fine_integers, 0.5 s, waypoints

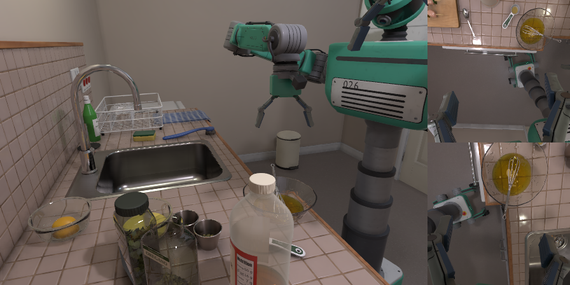R 461 -6 1108, 6 10 -99, 84 -54 0, 116. L 485 253 1302, 0 0 -100, 0 -100 0, 116. Base. Camera 953 514 1327, -45 -82 -35, -87 49 -3
46054,-637,110840,-26992,-14833,-1577,11592,48514,25333,130230,31402,3,-24,11599,0,0,0

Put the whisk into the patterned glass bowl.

done
